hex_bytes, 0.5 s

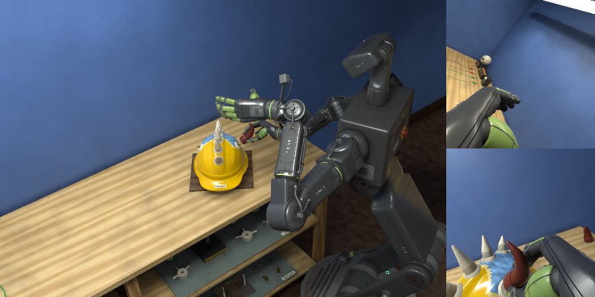R 1 1248 1686, -87 48 -4, -15 -20 97, 25, tips 15 26 125, 24 65 125, 7 67 126, -10 43 56, -22 42 51. L -28 836 1348, -40 16 90, 91 3 40, 96, tips 15 12 123, 21 -106 124, 4 -106 125, -13 -107 122, -28 -104 102. Base. Camera 1422, -5 61 79, 100 8 0

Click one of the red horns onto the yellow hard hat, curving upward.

7F27F18388147D9813E36800800800800800800800800800800800800800800800800800800800800800000800800800800800800800800800800800800800800800800800800
